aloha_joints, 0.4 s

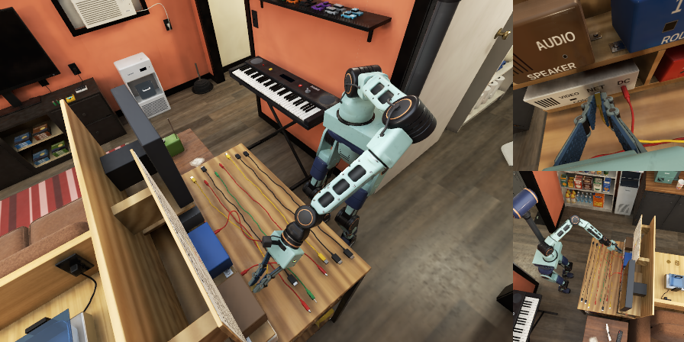R joints -57 72 -47 89 136 11 -80, 724 231 75, 74 -2 -67, -2 -100 0, 13. Torso joints 429. Base. Camera 801 487 889, -32 -58 -74, -80 59 -11
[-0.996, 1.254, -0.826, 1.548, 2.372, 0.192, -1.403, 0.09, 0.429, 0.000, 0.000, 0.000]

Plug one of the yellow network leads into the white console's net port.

[-1.001, 1.274, -0.849, 1.537, 2.390, 0.210, -1.401, 0.00, 0.429, 0.000, 0.000, 0.000]
